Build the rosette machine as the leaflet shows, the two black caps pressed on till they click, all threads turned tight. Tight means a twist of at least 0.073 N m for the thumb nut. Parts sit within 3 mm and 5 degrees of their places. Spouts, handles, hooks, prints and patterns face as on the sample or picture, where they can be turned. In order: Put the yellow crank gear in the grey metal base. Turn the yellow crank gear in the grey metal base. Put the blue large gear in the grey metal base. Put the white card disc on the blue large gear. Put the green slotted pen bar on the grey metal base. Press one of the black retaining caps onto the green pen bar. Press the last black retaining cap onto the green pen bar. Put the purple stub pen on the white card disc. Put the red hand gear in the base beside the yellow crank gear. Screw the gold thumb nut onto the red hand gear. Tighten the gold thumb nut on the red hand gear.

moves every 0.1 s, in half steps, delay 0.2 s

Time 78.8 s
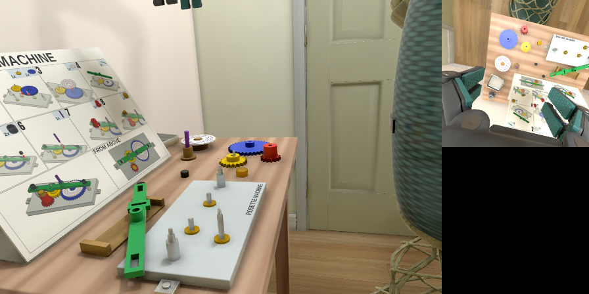C517 R478476453500600500465500406112e582407513

hold
R502502498500498500500
R506504496500496500500
R515510487500490500500
R529518479500482500500
R541528470500470500500
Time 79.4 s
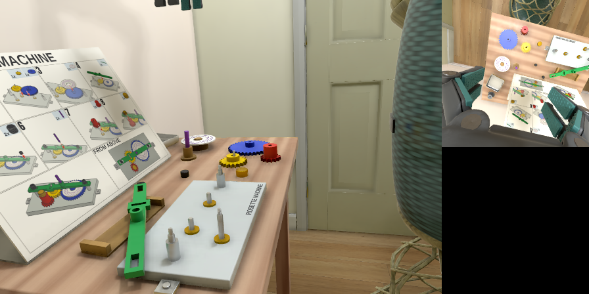C517 R479477453500600500467500405112e582407513

R550534462500458500460e505512524
R552544460500450500460e497520530
R548554464500446500460e489524530
R541560470500442500460e479528531
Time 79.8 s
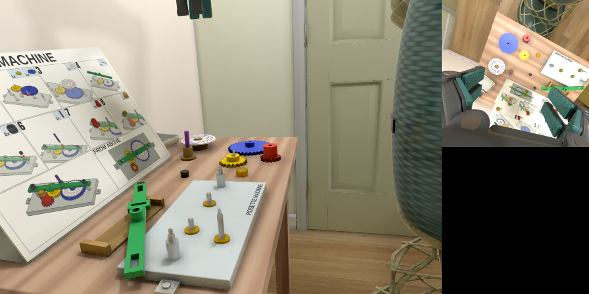C517 R488484446500600500493500400106e583409516

R531566475498440498475e471534531
R523570481498440498500e465540532
R517572487500440500500e463544532
R514572489500440500500e461546530
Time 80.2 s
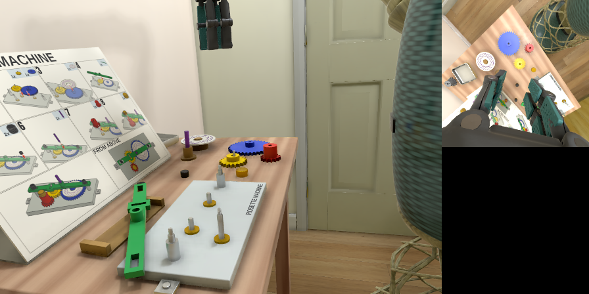C517 R496498439500600500537500407047e579414523

R512572491500442500500e459546528
R510574492498442500500e459548526
R508576494498440500500e459550524
R506578496500442500500e457552520
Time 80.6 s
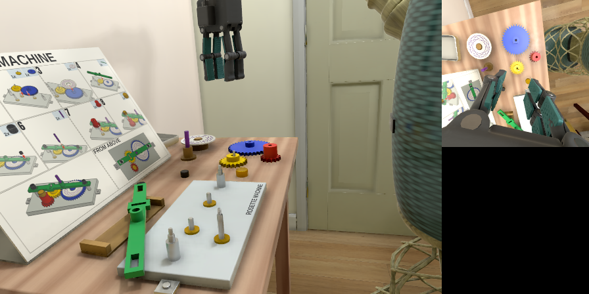C517 R499514437500600500575500433047e571424529

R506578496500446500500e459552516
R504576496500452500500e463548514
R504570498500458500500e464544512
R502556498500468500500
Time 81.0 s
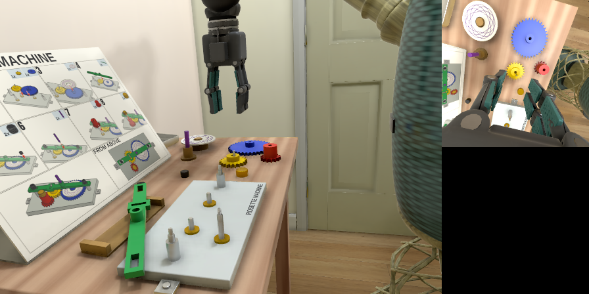C517 R501532436500600500596500471047e561436533

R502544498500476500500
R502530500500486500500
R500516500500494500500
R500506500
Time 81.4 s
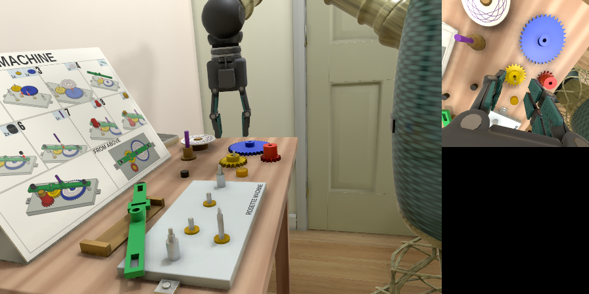C517 R501544436500600500600500494047e555443535

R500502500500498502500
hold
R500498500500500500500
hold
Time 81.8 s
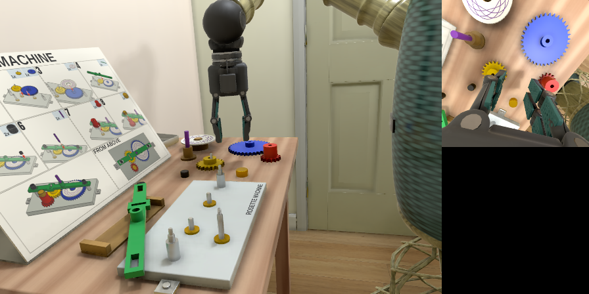C517 R501545436500600500600500496047e554444535

hold
R498500500
R494502498500498500500
R488502499500496500500
R476504497500490500500e486516499
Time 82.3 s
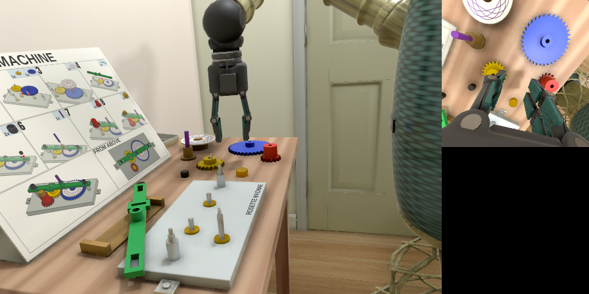C517 R501545436500600500600500496047e554444535

R464508498500484500500e478524497
R454514496500480500500e470524491
R452518494500478500500e468524489
R464528496500484500500e472526489
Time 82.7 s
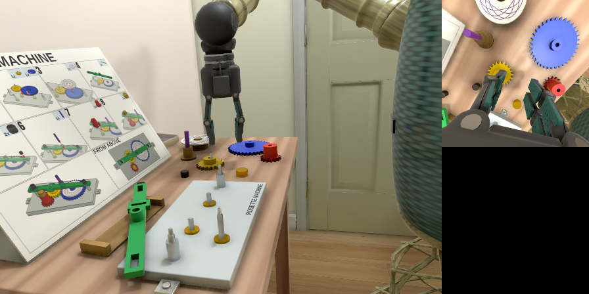C517 R496546436500600500600500503047e551447534

R478536499500492502500e478522493
R490534498500496502500e484518497
R498528498
R500522500
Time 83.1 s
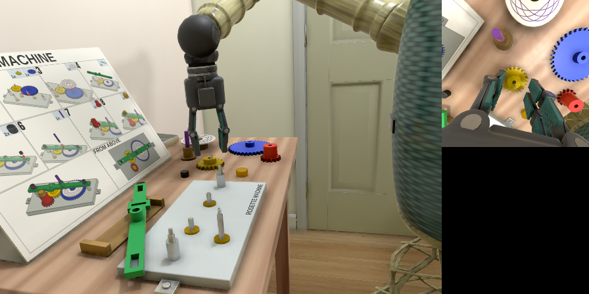C517 R487552435500600500599500515047e544453532

R500512500
hold
hold
R500498500500500500477
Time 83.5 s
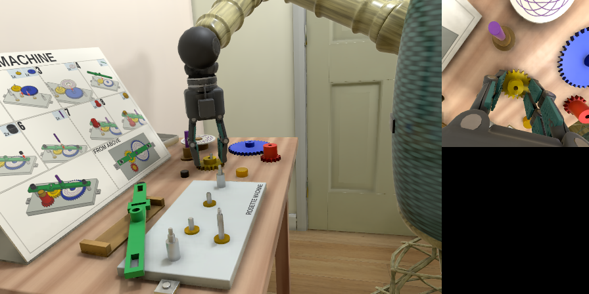C517 R487557435500600500599500516047e543455532

hold
hold
hold
hold
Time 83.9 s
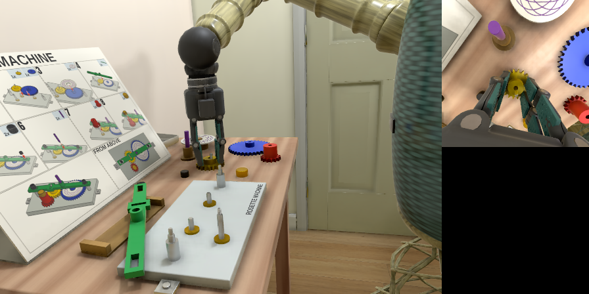C517 R487557435500600500599500516027e543455532

R502500500500500500495
hold
hold
hold
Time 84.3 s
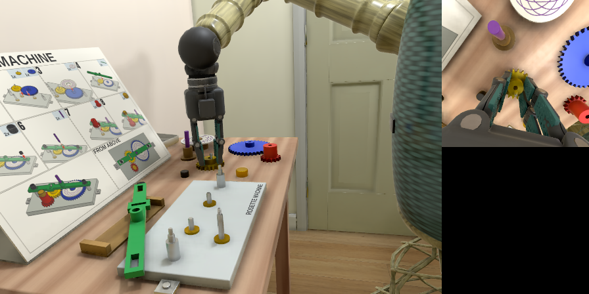C517 R487557435500600500599500516027e543455532

R500494498
R498486496
R493474486500498500500
R489466470500496500500
R478468445500492500500e470492457
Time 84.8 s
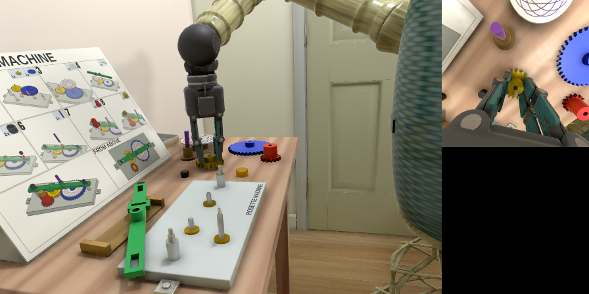C517 R487555435500600500599500516027e543454532

R468474419500488500500e453496438
R464482401500486500500e443500420
R463486391500484500500e440504413
R471490387500482502500e442506408
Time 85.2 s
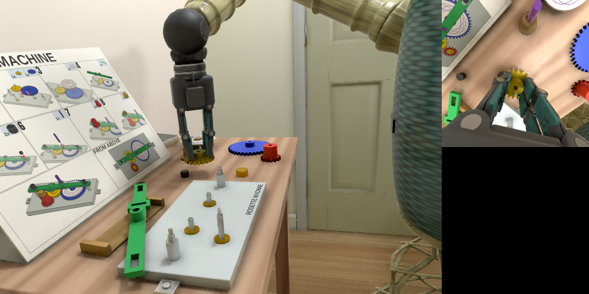C517 R481549421501600500597499523027e537452522

R481492385500480502500e448506408
R495490382498480502500e456502408
R505490384498482500500e464502409
R515492389498484500500e470502413
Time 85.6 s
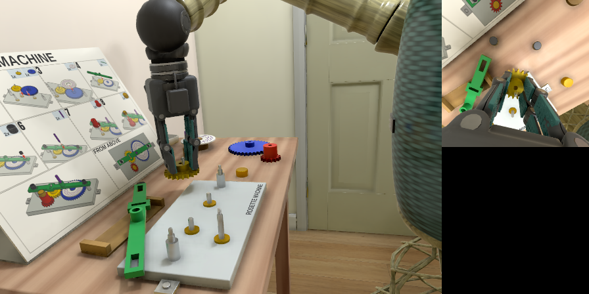C517 R476546396500600501593499537027e524453502

R523494395498484502500e474502419
R526494407498486502500e481500427
R523500421500490500500e485502435
R515504439500494500500e488506450
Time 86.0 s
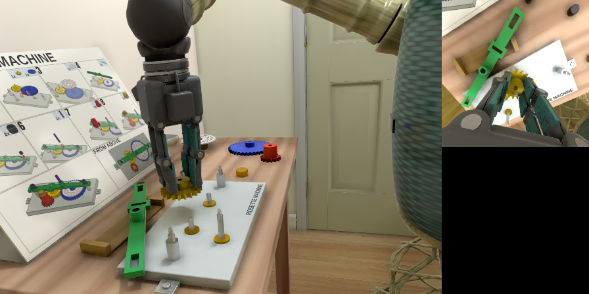C517 R479545371500600500587500548027e517453482

R512508459498496500500
R507508478
R504506492
R500504496
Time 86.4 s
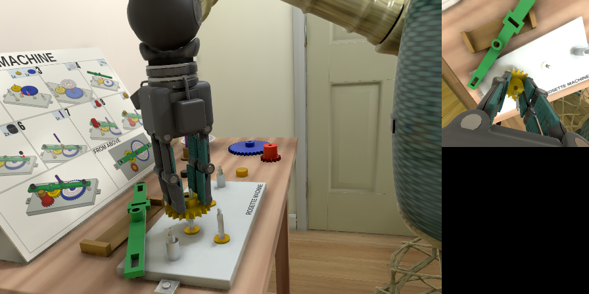C517 R483546359500600500585500552027e514454470

hold
R500500500
hold
hold
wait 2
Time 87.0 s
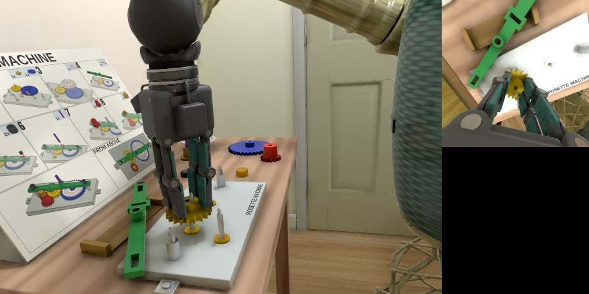C517 R483547359500600500585500552027e514454469

R502502502
R502504502502498500500
R502508502
R500510500500500500500
R500512500
R500510500
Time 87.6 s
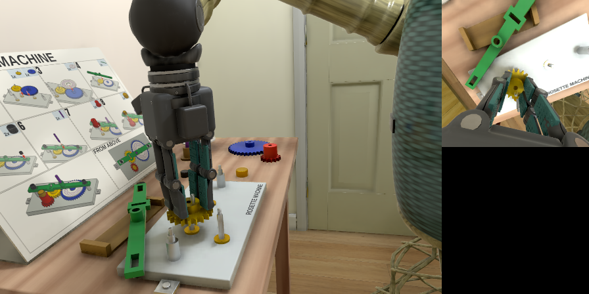C517 R483548359500600501585500553027e514454469

R502510500
R500510500
R500510500
R500512500
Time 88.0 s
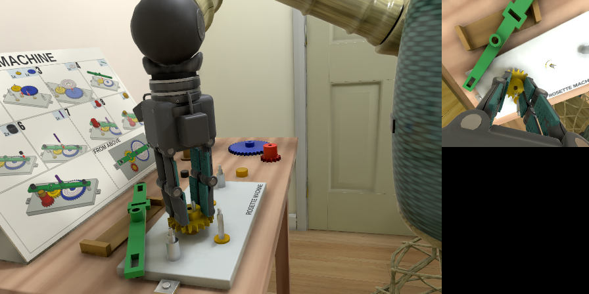C517 R483550359500600500585500553027e513455469

R500512500
hold
R500502500
hold
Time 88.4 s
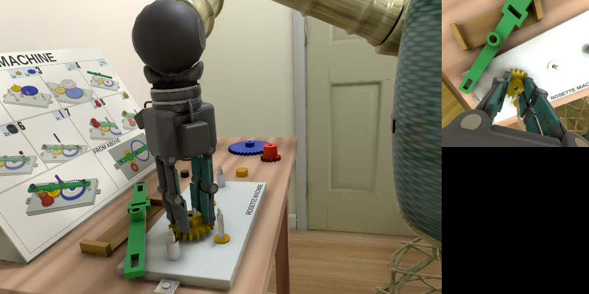C517 R483553359500600500585500553027e513456468

hold
R500500500500500500511
hold
hold
hold
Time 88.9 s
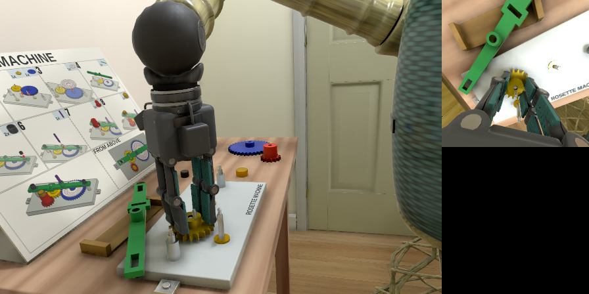C517 R483553359500600500585500553038e513456468

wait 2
R502500500500500500486
hold
R500500500
hold
R500500500500502500500e498506504
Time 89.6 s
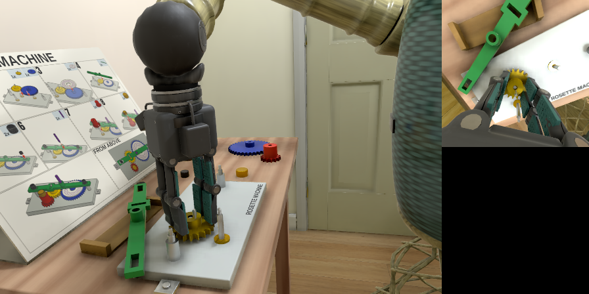C517 R483553359500600500585500553027e513456468

R500500500500512500495e500502500
R500500500500526500500
R500500500500544500500
R500500500500558500500e511472485
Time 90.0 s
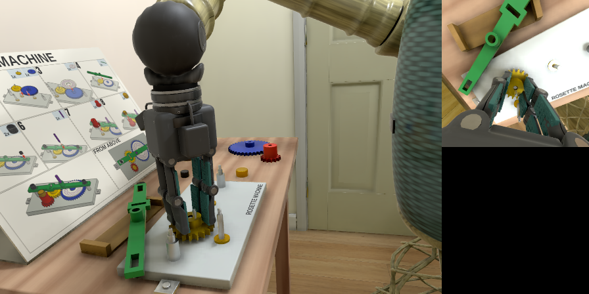C517 R483553359500600500587500550027e513456468

R502500500500568500500
R500500502500576500500e517464479
R502500502502580500500
R500500502502580498500e523460471
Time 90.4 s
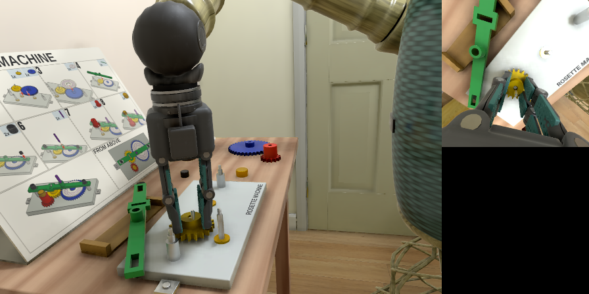C517 R483553359500600500600500510027e516450465

R502500502500578498500
R502500502500580500500e525462471
R502500502502580500500
R502500502502580498500
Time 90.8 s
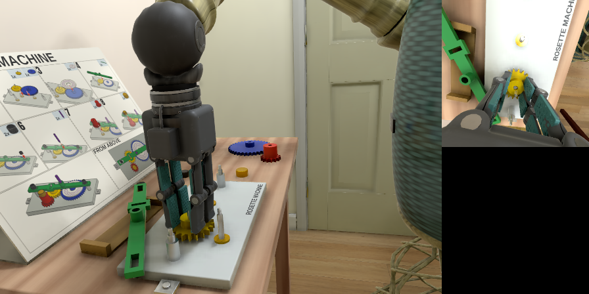C517 R483553359500600500587500451027e520441460

R502500502502580500500e528462463
R502500502502580500500
R502500502500580500500
R502500502500580500500e528470465
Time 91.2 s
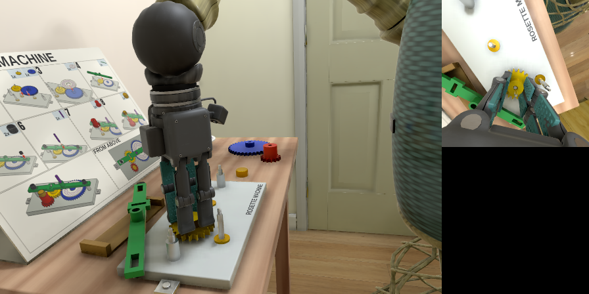C517 R483553359500600500543500409027e526433452

R502500502500580500500e513486481
R502500502500578498500e504496496
R502500502500570498500e502498496
R502500502502560500500e500500498
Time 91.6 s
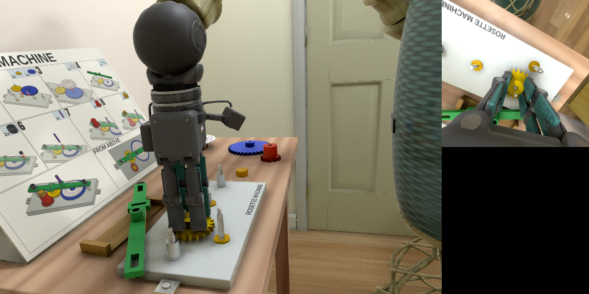C517 R483553359499600500482500402027e532427445

R502500500502544500500e496504504
R502500500500530498500
R502500502500516498500
R502500500500504500500
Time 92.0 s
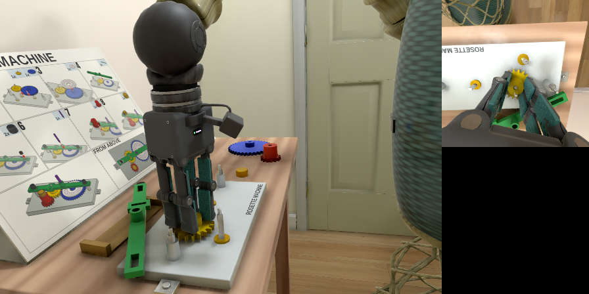C517 R483553359500600500441500419027e532427444

hold
hold
R502500500500498500511
hold
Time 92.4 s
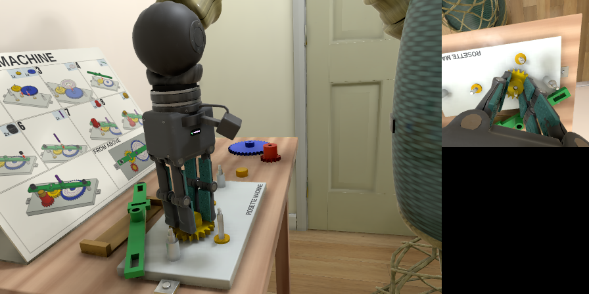C517 R483553359500600500435500424027e533426444

hold
hold
hold
hold
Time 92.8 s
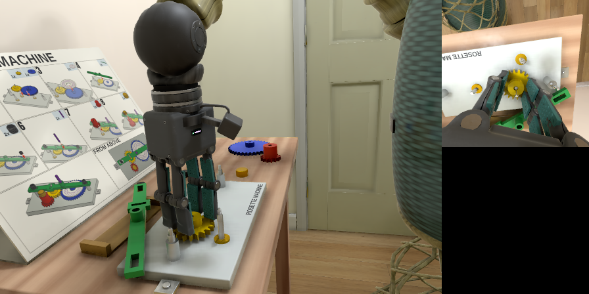C517 R483553359500600500436500424038e533426444

R500492500
R500484502
R502468510e509488520
R507454524e518480535
R514452555e528468557
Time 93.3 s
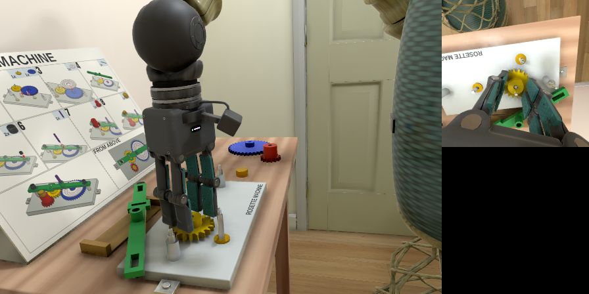C517 R483551359500600500436500423038e533426444

R524456583e535464577
R529464603e542464592
R533474615500500498505e546468598
R535482621e548474602
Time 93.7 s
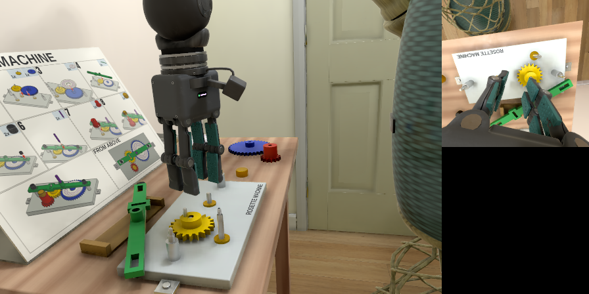C517 R486541370500600500436500423038e539419457

R533484623502498500500e550478602
R533488623e552484600
R535492621e556490600
R535494621e560494597
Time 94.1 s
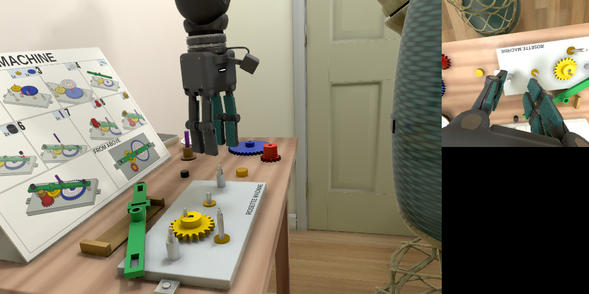C517 R494537396499600499436499423043e550413479

R535496621e562498597
R533502623502498498500e564504595
R533506623e566510591
R533514619e564514587
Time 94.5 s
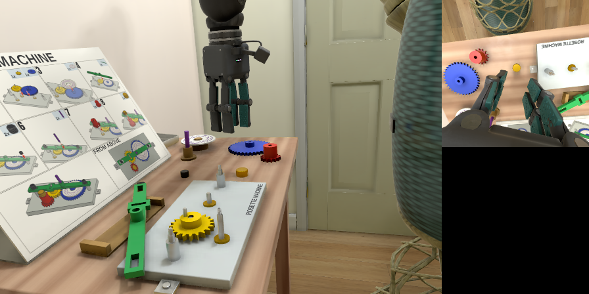C517 R501535423499600499436499423043e564411502

R531524611e558518580
R526536595502498500500e543522564
R521544577e526520547
R514546549e505516524
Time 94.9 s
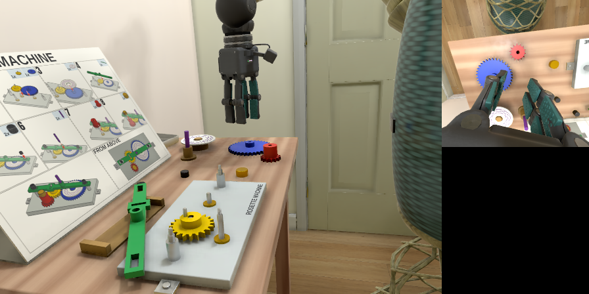C517 R509538449500600499437499422043e578415522

R507542524e488512507
R502530508
R500516502
hold
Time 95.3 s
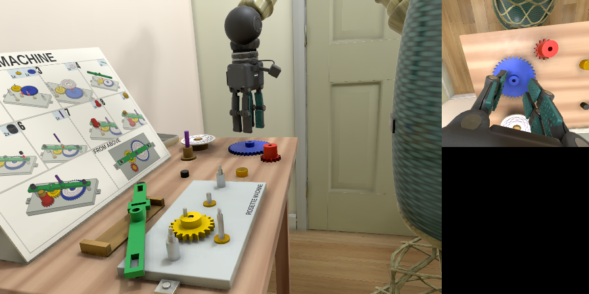C517 R512548461500600500438500422043e580419529

R500502500
hold
hold
hold
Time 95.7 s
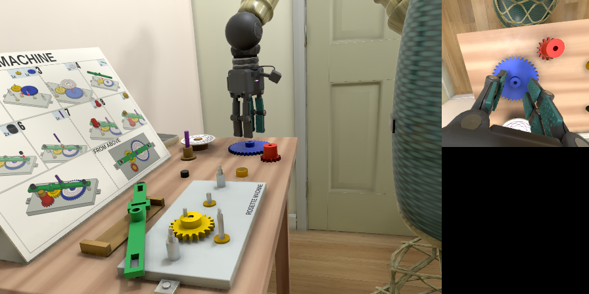C517 R512550461500600500438500422043e579419529

R500504500
R500508500
R498516500
R498522500
R500524500500502500500
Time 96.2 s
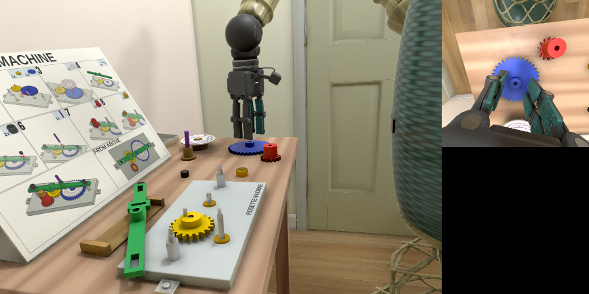C517 R512552461500600500438500422043e578419528

R500522500
R500516498500500500500
R500510498
R500504500
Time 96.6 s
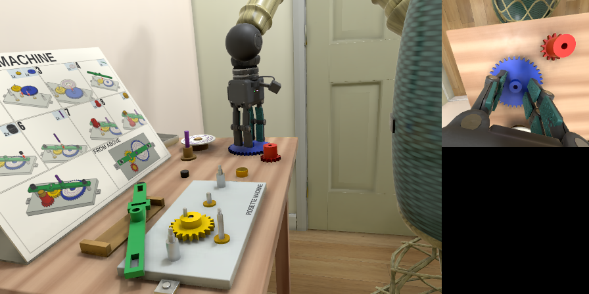C517 R512557462500600500437500422043e575420527

hold
R500500500500500500474
Re500504506
hold
hold
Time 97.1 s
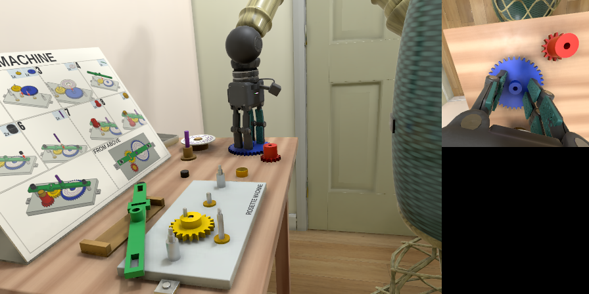C517 R512558461500600500437500422043e574420526

hold
hold
hold
hold
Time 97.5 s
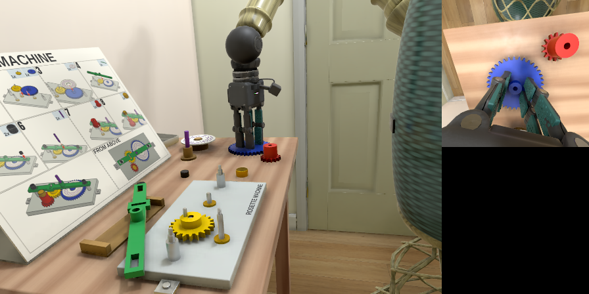C517 R512558461500600500437500422020e574421527

R500498500500500500497
hold
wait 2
R500492498
R500482498
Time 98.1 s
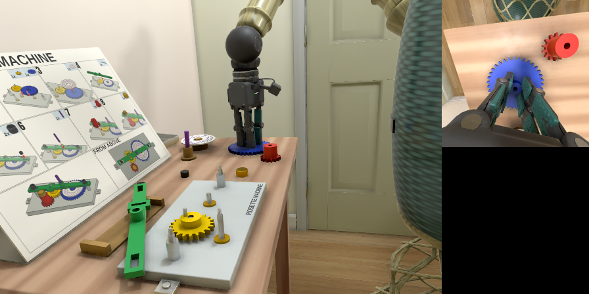C517 R512558462500600500437500422020e574421527

R498464494
R491446484e522486499
R478434459e507484484
R467436433e484480461
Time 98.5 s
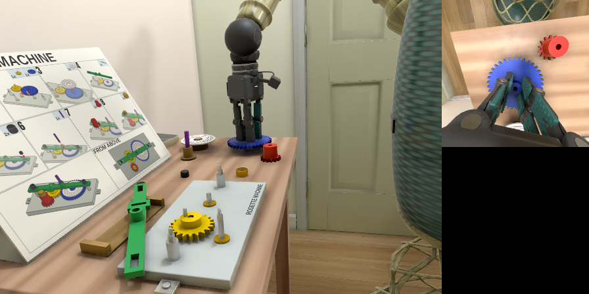C517 R511552461500600500437500422020e576420527

R454450410e457480438
R447466396e437486423
R443482390500502500500e428494417
R443490388e426500413
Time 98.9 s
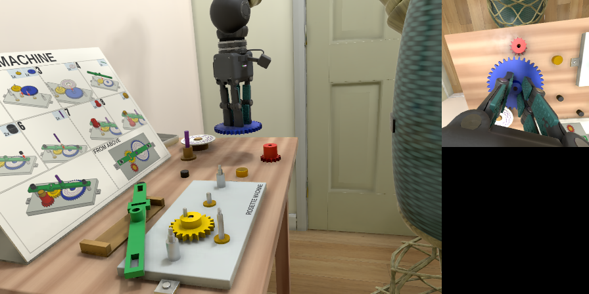C517 R503539444500600500438500422020e573415519

R447494384e428504411
R451496382e434506409
R457498382e440510409
R467498381e448510408
